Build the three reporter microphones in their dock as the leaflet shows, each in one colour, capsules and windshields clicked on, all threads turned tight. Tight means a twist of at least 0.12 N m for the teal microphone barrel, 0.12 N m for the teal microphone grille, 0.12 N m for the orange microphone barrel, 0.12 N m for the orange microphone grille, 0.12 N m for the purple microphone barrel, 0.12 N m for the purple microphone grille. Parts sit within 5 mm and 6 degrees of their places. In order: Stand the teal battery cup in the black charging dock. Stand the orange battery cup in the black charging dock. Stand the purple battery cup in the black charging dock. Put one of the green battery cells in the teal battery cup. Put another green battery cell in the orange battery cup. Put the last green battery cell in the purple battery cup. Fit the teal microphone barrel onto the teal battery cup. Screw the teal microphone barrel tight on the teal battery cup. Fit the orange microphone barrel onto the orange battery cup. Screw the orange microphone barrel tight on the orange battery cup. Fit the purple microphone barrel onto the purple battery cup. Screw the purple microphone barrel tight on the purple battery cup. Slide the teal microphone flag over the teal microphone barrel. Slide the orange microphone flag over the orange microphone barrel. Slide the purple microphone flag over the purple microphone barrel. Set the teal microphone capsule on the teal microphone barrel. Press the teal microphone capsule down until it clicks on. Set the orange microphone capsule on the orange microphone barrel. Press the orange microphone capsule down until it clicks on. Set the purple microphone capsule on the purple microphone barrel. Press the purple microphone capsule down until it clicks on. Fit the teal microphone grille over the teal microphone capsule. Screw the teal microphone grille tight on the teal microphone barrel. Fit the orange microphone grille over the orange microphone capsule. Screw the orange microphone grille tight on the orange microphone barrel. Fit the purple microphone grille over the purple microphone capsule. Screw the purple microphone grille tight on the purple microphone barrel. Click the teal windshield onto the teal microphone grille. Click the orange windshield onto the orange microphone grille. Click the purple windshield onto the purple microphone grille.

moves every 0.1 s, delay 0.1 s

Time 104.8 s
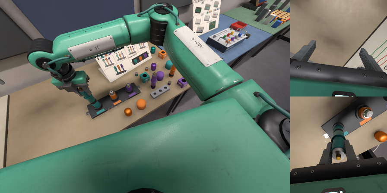C560 R429603311500600499600500496029e516542345 L362571292500600500443500418110e342550209

R502505501502552500500
R502505501502539499500
R502505501502525499510
R502505501501512499500
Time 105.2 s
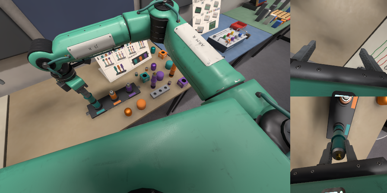C560 R429603311500600500574500433035e516540345 L362571292500600500443500418110e342550209

R502503501501504500500
R501499499501501500500
R502498498501497500500
R501499499500478500500
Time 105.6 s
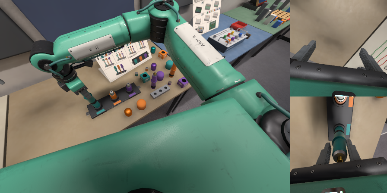C560 R429604311500600500573500432039e516540344 L363571292500600500443500418110e343550208

R501499500500459499500
R501499500500451499500
R501498499499450500500
R502498499499450500500
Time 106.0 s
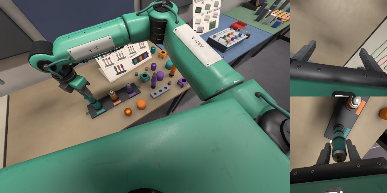C560 R429604311501600500599500484039e516542345 L363571292500600500443500418110e343550208

R502499499500449499500
R501499499500449499500
R500499499499450500500
R501499499499450500500
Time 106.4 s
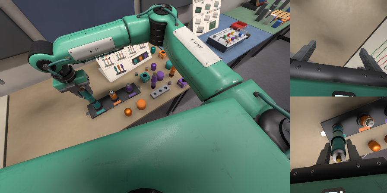C560 R429604311501600500576499564039e516544345 L363571292500600500443500418110e343550208

R502499500500449500500
R502498499500449499500
R501498499499450499500
R501499499499450500500
